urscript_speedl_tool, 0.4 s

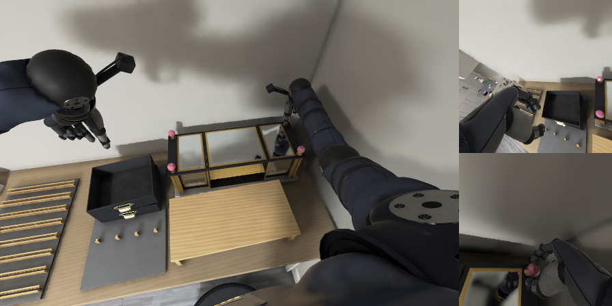R 250 622 680, -3 99 -10, 33 11 94, 34, tips 14 22 124, 24 72 125, 6 72 125, -10 41 58, -22 40 53. L -297 352 316, 0 100 -1, 82 0 -57, 29, tips 15 -25 124, 24 -68 125, 7 -69 125, -10 -40 66, -21 -39 60. Base. Head -25 52. Camera 826, 0 79 62, 100 0 0

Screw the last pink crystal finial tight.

speedl(in_tool([-0.002, 0.001, 0.001, 0.00, -0.14, -1.46]), a=5) # right
rq_move(202) # right
set_thumb([0.002, 0.021, 0.000]) # right
set_index([0.000, -0.030, -0.001]) # right
set_middle([0.001, -0.028, 0.000]) # right
set_ring([0.000, -0.005, 0.015]) # right
set_little([-0.001, 0.001, 0.013]) # right
speedl(in_tool([0.000, 0.000, 0.000, 0.00, 0.00, 0.00]), a=5) # left
rq_move(178) # left
set_thumb([0.000, 0.000, 0.000]) # left
set_index([0.000, 0.000, 0.000]) # left
set_middle([0.000, 0.000, 0.000]) # left
set_ring([0.000, 0.000, 0.000]) # left
set_little([0.000, 0.000, 0.000]) # left
set_base([0.000, 0.000, 0.000])
set_head([0.00, 0.00])
